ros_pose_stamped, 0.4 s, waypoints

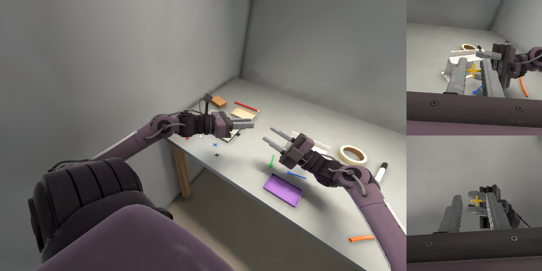R 565 206 179, -13 97 21, -48 12 -87, 32. L 522 272 213, 80 -60 -7, -56 -78 28, 19. Camera 111 61 590, 49 51 -71, 72 -69 0
right_pose: {position: {x: 0.5651, y: 0.2059, z: 0.1786}, orientation: {x: -0.621, y: 0.109, z: 0.234, w: 0.740}}
right_gripper: {position: 0.0321}
left_pose: {position: {x: 0.5220, y: 0.2719, z: 0.2135}, orientation: {x: 0.721, y: -0.131, z: 0.609, w: 0.304}}
left_gripper: {position: 0.0191}

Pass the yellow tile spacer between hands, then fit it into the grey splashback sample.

right_pose: {position: {x: 0.5773, y: 0.1917, z: 0.1700}, orientation: {x: -0.620, y: 0.108, z: 0.234, w: 0.741}}
left_pose: {position: {x: 0.5469, y: 0.3246, z: 0.1902}, orientation: {x: 0.806, y: -0.088, z: 0.538, w: 0.232}}
left_gripper: {position: 0.0163}
